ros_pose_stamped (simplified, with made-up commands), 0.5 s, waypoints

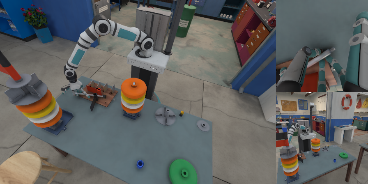R 478 -427 25, 0 0 -100, -97 -25 0, 23, tips 0 -19 147, 113 -37 129, 11 15 147, -12 16 147, -112 -36 130. Base. Camera 1009 274 913, -65 -19 -74, -37 93 8
pose: {position: {x: 0.4775, y: -0.4273, z: 0.0248}, orientation: {x: -0.791, y: 0.611, z: 0.002, w: 0.000}}
gripper: {position: 0.0227}
thumb: {thumb_x: 0.0000, thumb_y: -0.0188, thumb_z: 0.1470}
index: {index_x: 0.1130, index_y: -0.0369, index_z: 0.1290}
middle: {middle_x: 0.0112, middle_y: 0.0154, middle_z: 0.1472}
ring: {ring_x: -0.0118, ring_y: 0.0165, ring_z: 0.1467}
little: {little_x: -0.1122, little_y: -0.0362, little_z: 0.1299}
base: {forward: 0.0000, left: 0.0000, turn_left: 0.000}

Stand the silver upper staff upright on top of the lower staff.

pose: {position: {x: 0.4779, y: -0.4274, z: 0.0238}, orientation: {x: -0.791, y: 0.611, z: 0.000, w: 0.001}}
gripper: {position: 0.0007}
thumb: {thumb_x: 0.0000, thumb_y: -0.0112, thumb_z: 0.1448}
index: {index_x: 0.1129, index_y: -0.0369, index_z: 0.1290}
middle: {middle_x: 0.0070, middle_y: 0.0093, middle_z: 0.1452}
ring: {ring_x: -0.0090, ring_y: 0.0120, ring_z: 0.1451}
little: {little_x: -0.1122, little_y: -0.0362, little_z: 0.1289}
base: {forward: -0.0001, left: 0.0001, turn_left: 0.000}
